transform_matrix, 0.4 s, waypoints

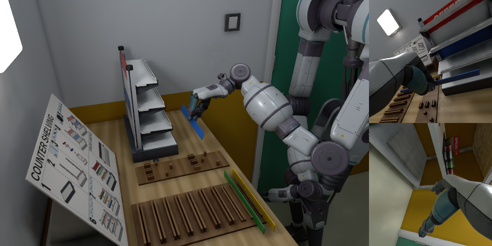R 235 -2 464, -10 -67 -73, 98 -18 3, 119, tips 21 -14 152, 30 130 154, 6 130 154. L 660 33 1009, 45 8 -89, -82 -35 -45, 0, tips 21 -45 153, 25 -63 154, 9 -56 79. Base. Camera 838 1021 1534, -13 -87 -48, -99 16 -3
right matrix: 0.149 0.984 -0.101 0.235 0.717 -0.178 -0.675 -0.002 -0.681 0.029 -0.731 0.464; gripper: 0.119; thumb: 0.021 -0.014 0.152; index: 0.030 0.130 0.154; middle: 0.006 0.130 0.154
left matrix: 0.345 -0.823 0.451 0.660 -0.934 -0.348 0.079 0.033 0.091 -0.448 -0.889 1.009; gripper: 0.000; thumb: 0.021 -0.045 0.153; index: 0.025 -0.063 0.154; middle: 0.009 -0.056 0.079
base: 0.000 0.000 0.000

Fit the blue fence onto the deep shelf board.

right matrix: 0.149 0.984 -0.101 0.235 0.717 -0.178 -0.674 -0.002 -0.681 0.028 -0.732 0.464; middle: 0.006 0.130 0.155
left matrix: 0.344 -0.785 0.515 0.697 -0.933 -0.347 0.094 -0.104 0.105 -0.513 -0.852 1.034; thumb: 0.023 -0.058 0.150; index: 0.026 -0.057 0.152
